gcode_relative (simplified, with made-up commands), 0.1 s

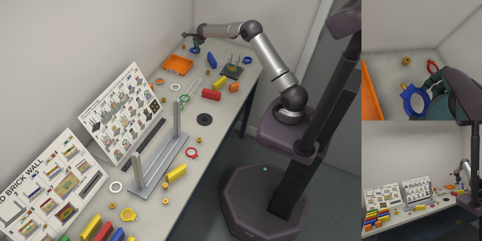R 715 -336 73, 0 0 -100, 61 -80 1, 31, tips 15 16 124, 15 79 125, 7 45 62, -10 42 56, -22 42 51. Base. Camera 1 1083 1258, 32 -56 -76, -86 -50 0

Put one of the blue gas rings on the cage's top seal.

G91 G1 X-3.1 Y20.9 Z6.2 A0.0 B0.0 C4.1 S15.4
